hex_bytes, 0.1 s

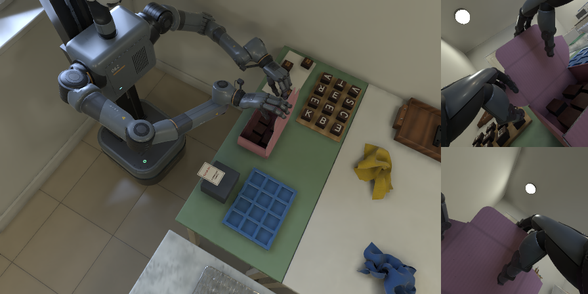R 259 981 599, 78 48 -40, 43 -87 -23, 96, tips 17 -13 122, 30 113 121, 6 107 125, -18 107 121. L 310 1064 740, 41 77 -49, -48 64 60, 23, tips 17 -19 123, 26 -73 124, 6 -44 74, -13 -41 66. Base. Camera 1197, 5 91 42, 100 -5 0

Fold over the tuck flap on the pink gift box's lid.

8007A47CA8008008000CC8008008008017F18028008008008008008007717EC7CB826800719B40800800800800800800800800800800800800800800800
